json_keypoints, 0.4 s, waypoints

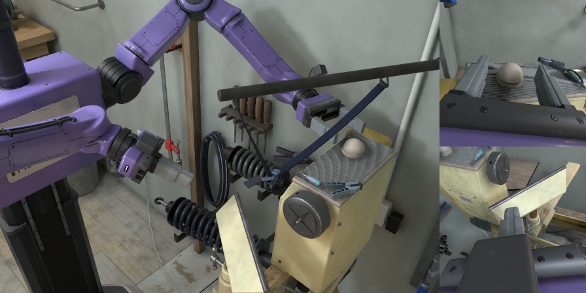R 461 132 1204, 79 46 -42, 50 -87 0, 0. L 604 488 1214, 96 -26 -5, -26 -97 0, 72. Camera 946 -262 1739, -57 57 -59, 71 70 0
{"right": {"points": [366.2, 77.0, 1254.0, 455.7, 140.4, 1204.2, 465.7, 123.1, 1204.1]}, "left": {"points": [488.0, 519.3, 1220.7, 591.6, 443.7, 1214.2, 615.6, 532.3, 1214.4]}}

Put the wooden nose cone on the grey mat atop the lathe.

{"right": {"points": [366.6, 76.4, 1253.9, 455.6, 140.4, 1204.1, 465.9, 122.7, 1204.0]}, "left": {"points": [477.5, 521.9, 1226.5, 581.2, 446.4, 1220.1, 605.1, 535.0, 1220.4]}}
